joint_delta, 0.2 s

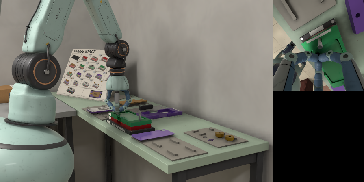R joints 7 8 134 4 27 71, 308 -37 50, 0 1 -100, 15 -99 -1, 0, tips 0 -8 133, 7 4 133, -7 4 133. Torso joints 206. Base. Camera -693 -953 374, 76 62 -17, 63 -78 -2

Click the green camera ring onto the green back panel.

R499503502493494507499t500503500i497498499m503499499 B500500500
